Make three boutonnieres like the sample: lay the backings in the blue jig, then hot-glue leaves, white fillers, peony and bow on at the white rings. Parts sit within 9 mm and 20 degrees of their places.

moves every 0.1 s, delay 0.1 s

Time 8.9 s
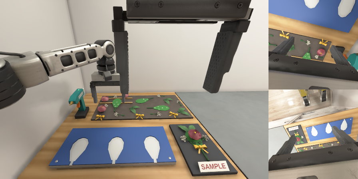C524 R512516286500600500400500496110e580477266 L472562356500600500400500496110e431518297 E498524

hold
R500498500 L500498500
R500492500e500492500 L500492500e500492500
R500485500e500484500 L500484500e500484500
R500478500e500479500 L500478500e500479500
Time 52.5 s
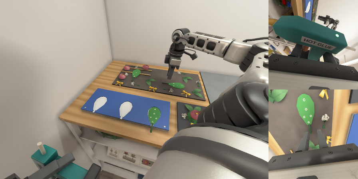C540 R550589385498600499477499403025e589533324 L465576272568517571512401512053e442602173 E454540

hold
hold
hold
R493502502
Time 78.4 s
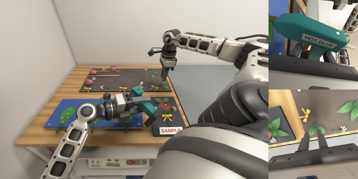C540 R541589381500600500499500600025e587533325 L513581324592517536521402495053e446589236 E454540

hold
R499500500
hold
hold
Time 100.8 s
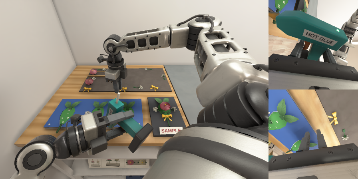C540 R482589355499600499528501596022e551522343 L500572301587517546515401508053e433598212 E454540

R538500545501489499500 L538509529500509500500
R535500541500490500500 L526517520500506500500
R526500531500493500500 L512517510
R516500520500495500500 L504512503
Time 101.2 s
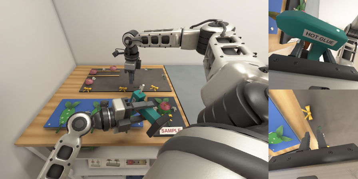C540 R498589375500600499513501599022e561525341 L515577313592518535516402506053e443593229 E454540

R507500510
L499502500500500500500
hold
hold
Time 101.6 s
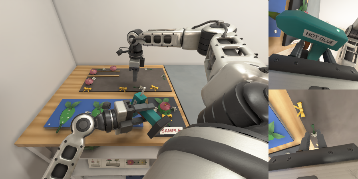C540 R500589378500600499511501599022e561526341 L515579313592517535516402506053e443593229 E454540

hold
hold
R499499499
hold
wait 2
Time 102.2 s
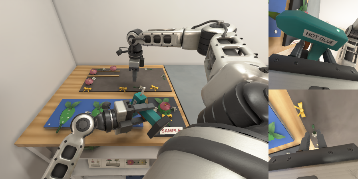C540 R500589378500600499511501599022e561526341 L515579313592517535516402506053e443593229 E454540

R500506500 L500499500500500500490
R499512500501501499500
R500520500
R499524500501501500500
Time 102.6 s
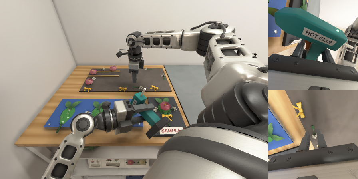C540 R499592378500600500512500599022e561526341 L515579313592518535517402506047e443593229 E454540

R500524500500501500500 L500500500500500500495
R500519500e497503501
R500513500e497501501
R500508500e499500500
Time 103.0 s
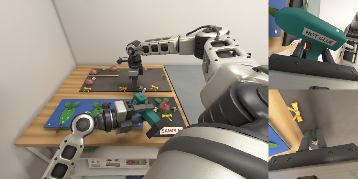C540 R499602378501600500513500599022e559529342 L515579313592518535517402506047e443593229 E454540

R500504500
hold
hold
R500500500500500500487 L500499500500500500510
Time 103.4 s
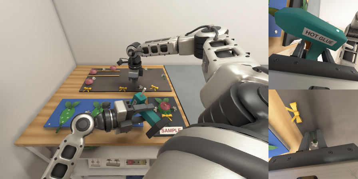C540 R499603378501600500513500599022e559528342 L515579313592518535517402506047e443593229 E454540

L500500500500500500506
hold
hold
L500499499500500499497
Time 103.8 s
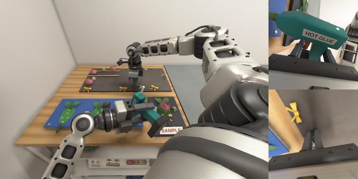C540 R499603378501600500513500599010e559528342 L515579313592518535517402506053e443593229 E454540

R500500499500500500497
R500500499500500500507 L500499500
hold
hold
hold
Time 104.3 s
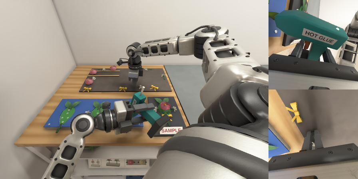C540 R499603378501600500513500599010e559528342 L515579313592517535516401506051e443593229 E454540

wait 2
R500488500 L500489500
R500476499 L498479500
R499467492500497500500 L491474498501499499500
R499466482500494500500 L482476496502497498500
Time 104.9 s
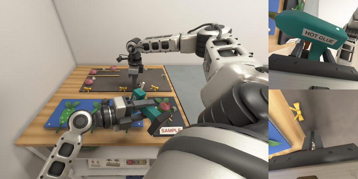C540 R499596377500600500512500599010e560527341 L514573313592517535516401506051e442592230 E454540

R497476467500488500500 L467474493504494495500
R496490454500483500500 L455472488506492493500
R495499447500480500500 L449475483507491492500
R494500444499480500500 L450479479507490491500
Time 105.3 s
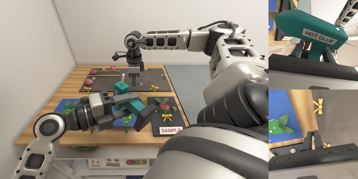C540 R498588362500600501492499600010e566526339 L499562309589508545508400500051e436593225 E454540

R495500443499479499500e504497498 L454487475505490493500
R495501443499479499500 L457494471503490496500
R495501445499480500500 L461503467498490501500e488506453
R495501448499481500500 L465511463494490504500
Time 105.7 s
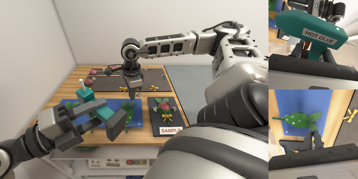C540 R496589335500600501459499591010e568525338 L478558295580499559502400496051e429599203 E454540

R496500461499485500500 L469519459492490506500
R498500475499491500500 L472526457491490507500
R499500488499496500500 L480532461492492506500
L487534469494494504500
